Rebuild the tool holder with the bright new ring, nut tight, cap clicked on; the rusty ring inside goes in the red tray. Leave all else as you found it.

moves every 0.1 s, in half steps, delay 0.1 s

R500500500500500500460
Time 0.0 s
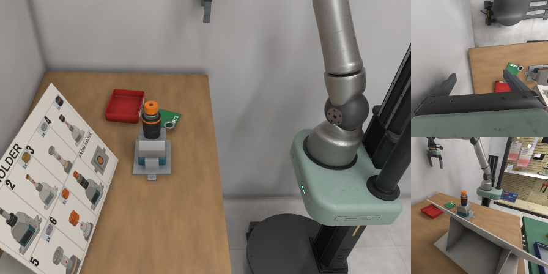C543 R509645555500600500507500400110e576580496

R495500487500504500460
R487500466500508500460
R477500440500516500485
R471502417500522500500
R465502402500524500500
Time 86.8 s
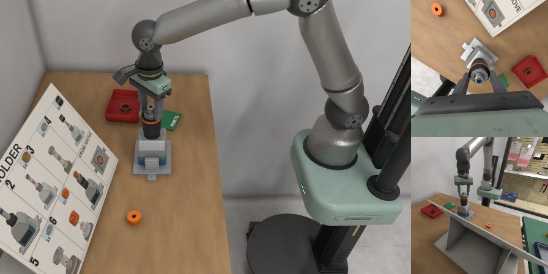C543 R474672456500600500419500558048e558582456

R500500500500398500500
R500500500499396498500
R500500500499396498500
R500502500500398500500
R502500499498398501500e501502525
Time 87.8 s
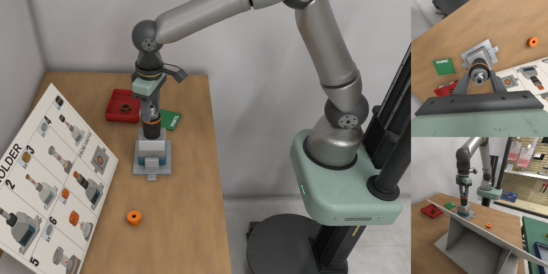C543 R474672456500600501477500403048e558583466

R500500500499398498500
R500500500500398500500
R500500500500398500500e498504529
R500500500500396500500
R500500500500396500500
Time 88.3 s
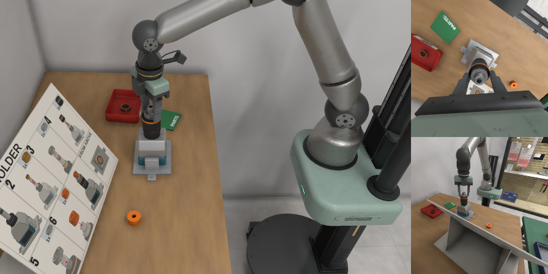C543 R474672456500600500568501427048e557583473

R502500499500398500500
R500500500500398500500
R498500501500398500500
R500500500500404500500
R500500500500442500500
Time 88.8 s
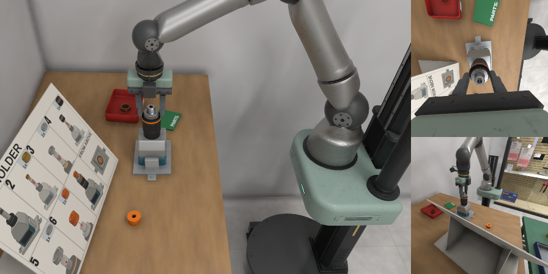C543 R473672456499600500599501515048e556585479

R500500500500480500500
hold
R500500500500500500460
R500502500499502498460
R500500500500502500462
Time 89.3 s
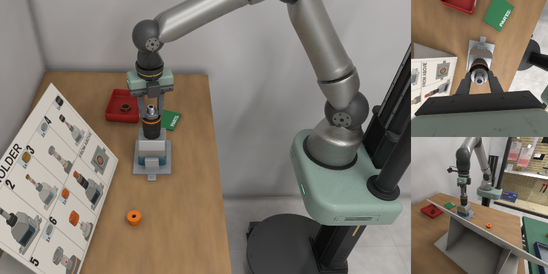C543 R474672456500600500595500533038e556586481

R500500500500500500500
R500500500500508500500
R500502500500546500500
R500502500500588500500
R500502500500606500500
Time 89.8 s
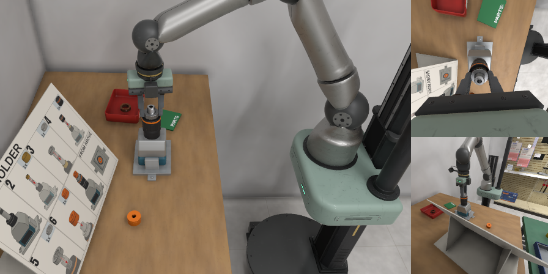C543 R474672456500600500600500508038e556586480

R500502500500610500500e503494480
R500502500500610500500
R500502500500610500500
R500502500500610500500
R500502500500610500500
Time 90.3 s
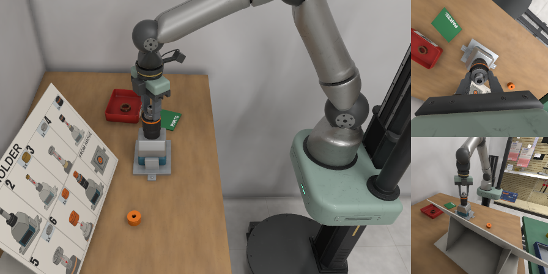C543 R474672456500600500557500418038e557584473

R500502500500610500500
R500502500500608500500
R500502500500608500500
R500502500500610500500
R500502500500610500500
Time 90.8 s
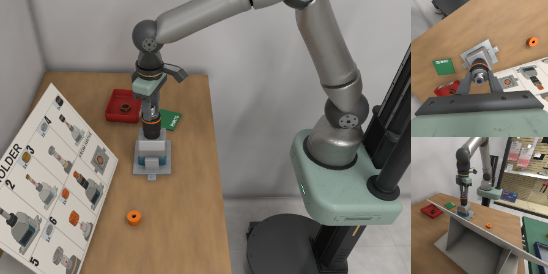C543 R474673456500600500458500409038e558582466

R500502500499610498500
R500502500499610498500
R500502500502610499500e499500485
R500502500502610499500
R500502500500610500500
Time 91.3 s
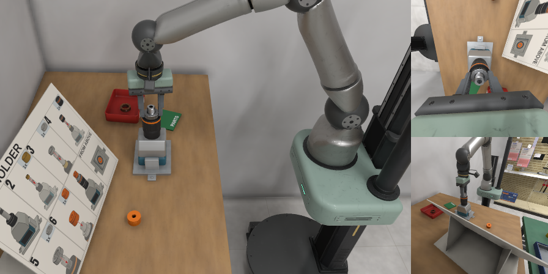C543 R474673456500600500400500491038e558582461

R500502500500608500500
R500502500500606500500
R500502500499594498500
R500502500499580498500
R500502500499558498500
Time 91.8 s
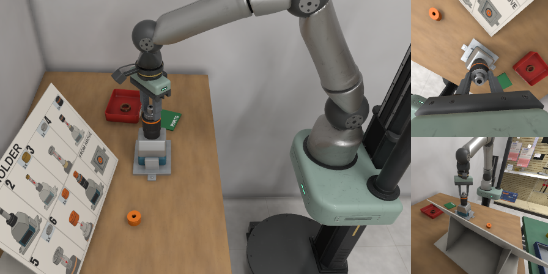C543 R474673456500600500436500577038e558582455

R500502500499540498500
R500500500500532500500
R500500500500528500500
R500500500500524500500
R500500500500522500500
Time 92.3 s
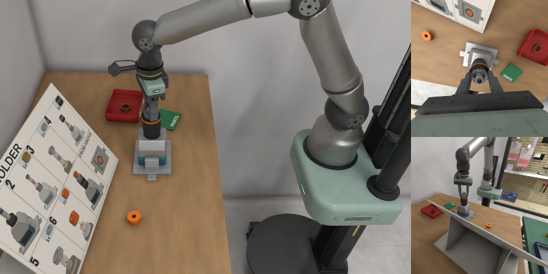C543 R474673456500600500464501593038e558582453

hold
hold
R500500500500504500515
hold
hold
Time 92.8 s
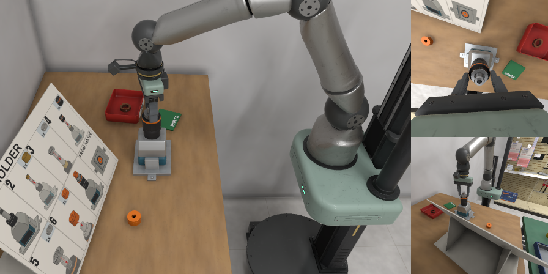C543 R474673456500600500471500596053e558582453

hold
R500494500
R500466500500496500500
R500436494500490500505
R496438467500484500500
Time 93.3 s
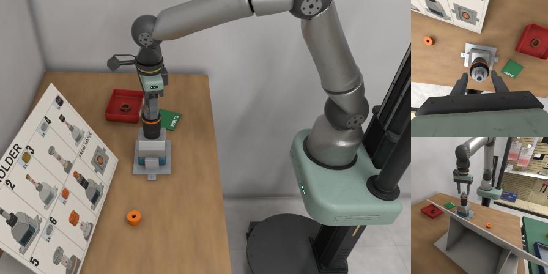C543 R474668456500600500469500595053e559582453

R491462437500478500500
R489502414502476499500
R489536408500478500500
R486556407500478500500
R488564413500476500500
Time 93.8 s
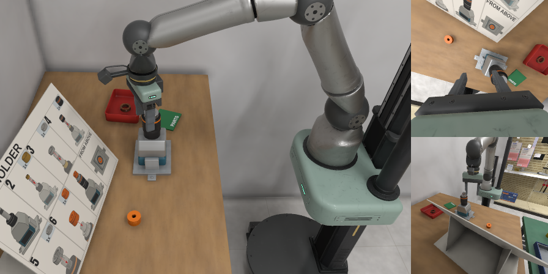C543 R471666436500600500451500587058e559583448

R489568414500476500500e467530474
R490570418500478500500
R490574423498478501500
R491578424498478501500
R490582429500478500500
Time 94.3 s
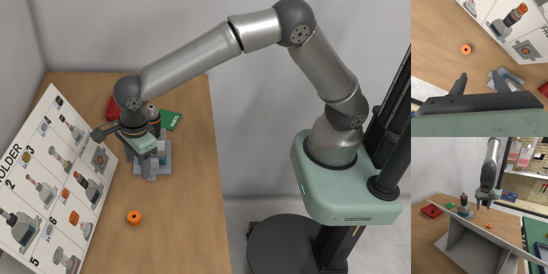C543 R469685413500600500433500574058e549591439

R491582433500478500500
R493574449498482501500
R495560465498486501500
R498540484
R500524494
